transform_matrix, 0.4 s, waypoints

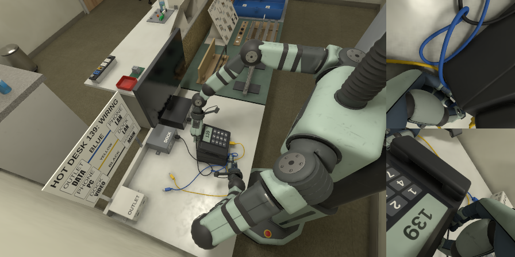R 483 76 112, 7 -9 -99, -32 94 -11, 18, tips 13 30 103, 16 57 106, 4 64 105, -8 28 56. L 302 67 43, 53 -85 0, 5 3 100, 8, tips 11 -32 106, 20 -52 105, 3 -53 108, -8 -28 56. Base. Camera 168 452 942, 37 -40 -84, -82 -56 -10
right matrix: -0.946 -0.317 0.067 0.483 -0.322 0.942 -0.091 0.076 -0.034 -0.108 -0.994 0.112; gripper: 0.018; thumb: 0.013 0.030 0.103; index: 0.016 0.057 0.106; middle: 0.004 0.064 0.105; ring: -0.008 0.028 0.056
left matrix: 0.850 0.046 0.525 0.302 0.524 0.027 -0.851 0.067 -0.053 0.999 -0.001 0.043; gripper: 0.008; thumb: 0.011 -0.032 0.106; index: 0.020 -0.052 0.105; middle: 0.003 -0.053 0.108; ring: -0.008 -0.028 0.056
base: 0.000 0.000 0.000

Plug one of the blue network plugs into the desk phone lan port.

right matrix: -0.944 -0.325 0.066 0.480 -0.330 0.940 -0.090 0.076 -0.033 -0.107 -0.994 0.111; gripper: 0.017; thumb: 0.015 0.030 0.103; middle: 0.004 0.064 0.106; ring: -0.008 0.027 0.056
left matrix: 0.844 -0.038 0.535 0.310 0.536 0.003 -0.844 0.067 0.030 0.999 0.023 0.042; gripper: 0.000; thumb: 0.020 -0.051 0.099; index: 0.018 -0.040 0.101; middle: 0.004 -0.045 0.105; ring: -0.008 -0.027 0.056
